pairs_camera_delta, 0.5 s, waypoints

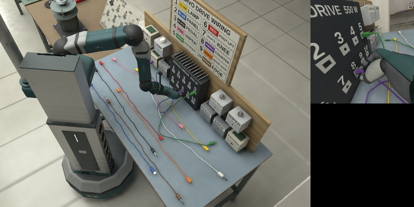R 151 -71 1659, 58 -13 80, 68 63 -39, 3, tips 12 34 123, 16 59 125, 7 45 63. Base. Camera 2158, 0 -59 -80

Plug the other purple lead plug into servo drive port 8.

position x=-13 y=+4 z=-14 rotation rx=-0.1 ry=+1.1 rz=+0.9 grip=+12 thumb thumb_x=+2 thumb_y=-8 thumb_z=+0 index index_x=+0 index_y=+8 index_z=+0 middle middle_x=+0 middle_y=-1 middle_z=+4 | base forward=+0 left=+0 turn_left=+0.1
